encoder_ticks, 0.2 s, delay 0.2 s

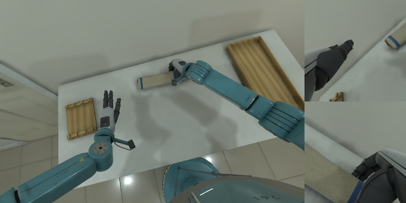R joints 47 -1 -47 57 11 -51 50, 610 7 879, 6 24 -97, 100 -1 6, 53, tips 15 9 125, 21 77 126, 4 77 125. L joints 82 68 -122 123 -11 -54 108, 458 304 937, 34 1 -94, -94 0 -34, 29, tips 55 -104 74, 27 -144 97, 4 -151 106. Torso joints 388. Base. Camera 240 126 1542, 37 2 -93, -22 -97 -10
2587,2038,1515,2694,2169,1467,2613,53,15,9,125,21,77,126,4,77,125,2981,2827,661,3442,1921,1437,3275,29,55,-104,74,27,-144,97,4,-151,106,388,0,0,2048

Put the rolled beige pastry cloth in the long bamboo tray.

2584,2049,1519,2742,2171,1429,2615,38,16,31,122,21,63,122,4,68,123,2981,2827,661,3443,1921,1437,3275,29,55,-104,74,27,-144,96,4,-154,101,388,0,0,2048
